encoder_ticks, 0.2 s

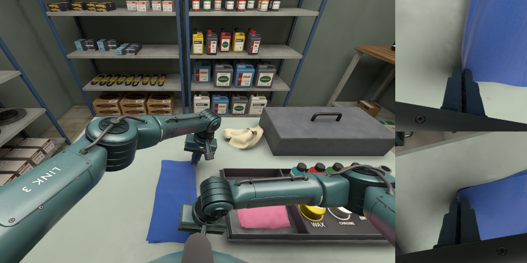R joints 59 24 -92 119 57 -78 95, 293 10 24, 1 23 -97, 0 97 23, 2. L joints 80 -9 -109 39 88 -81 50, 554 13 24, 2 24 -97, 2 97 24, 2. Torso joints 428. Base. Head 0 40. Camera 114 0 546, 77 0 -64, 0 -100 0
2723,2323,1000,3397,2696,1166,3131,2,2953,1946,803,2488,3044,1129,2613,2,428,0,0,2048,2048,2502

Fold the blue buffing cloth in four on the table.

2721,2327,1001,3399,2694,1172,3128,20,2953,1945,803,2488,3044,1129,2613,20,428,0,0,2048,2048,2503
